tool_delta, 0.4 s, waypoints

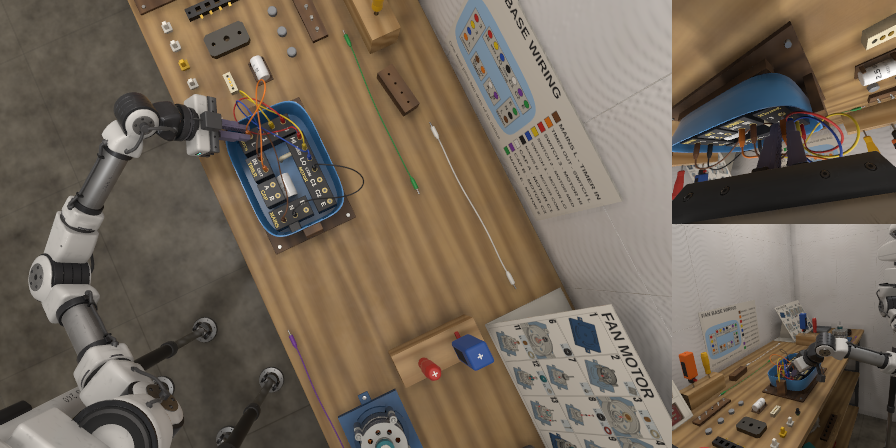R -193 995 283, 71 70 6, -9 1 100, 9. Base. Camera 1943, 0 100 9, 100 0 0

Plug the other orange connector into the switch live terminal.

R515499516500500500491 B500500500
